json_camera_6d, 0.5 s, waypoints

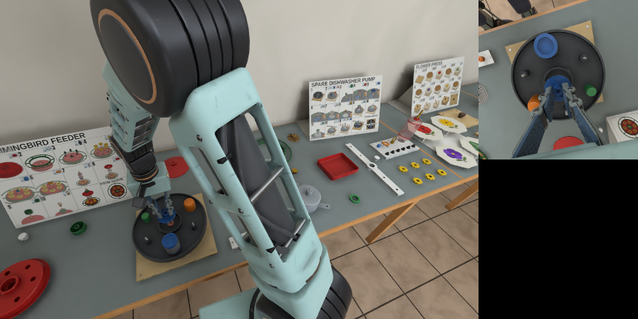R -239 162 657, 0 71 71, -94 23 -23, 19. Base. Camera 728, 0 -70 -71
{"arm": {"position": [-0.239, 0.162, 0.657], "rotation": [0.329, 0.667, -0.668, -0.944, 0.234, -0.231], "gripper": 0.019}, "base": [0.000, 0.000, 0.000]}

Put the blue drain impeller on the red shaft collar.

{"arm": {"position": [-0.239, 0.173, 0.668], "rotation": [0.329, 0.668, -0.668, -0.944, 0.234, -0.232], "gripper": 0.000}, "base": [0.000, 0.000, 0.000]}
